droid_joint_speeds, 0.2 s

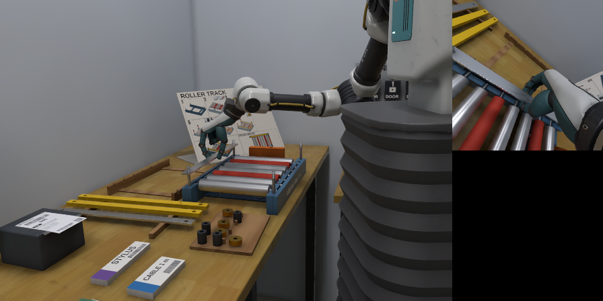R joints -4 43 104 24 -63 33, 442 -458 95, 2 0 -100, 94 -33 1, 18, tips 15 31 124, 23 64 125, 7 64 125, -10 43 56, -22 42 51. Torso joints 409. Base. Camera 366 725 380, 3 -97 -22, -100 -2 -4

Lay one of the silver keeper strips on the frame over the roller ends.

[0.02, -0.12, -0.11, -0.08, 0.08, -0.09, 0.96, 0.000, 0.000, 0.000, 0.000, 0.000, 0.000, 0.000, 0.000, 0.000, 0.000, 0.000, 0.000, 0.000, 0.000, 0.000, 0.000, 0.000, 0.000, 0.00]
